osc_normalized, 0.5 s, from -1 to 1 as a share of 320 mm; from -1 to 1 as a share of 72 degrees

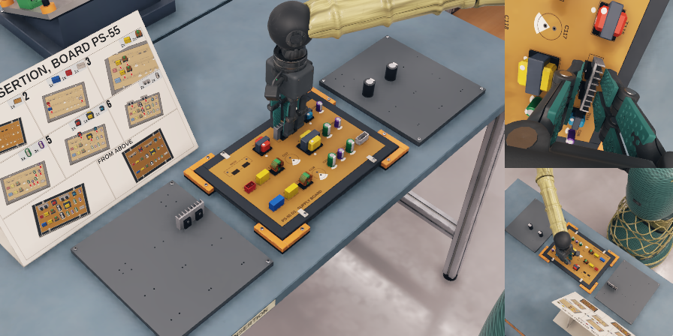R 760 -45 57, 0 0 -100, 100 9 0, 23. Camera -68 724 1102, 53 -44 -72, -63 -77 0

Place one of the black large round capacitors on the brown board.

[-0.005, -0.107, 0.119, 0.001, -0.002, 0.138, 0.58]
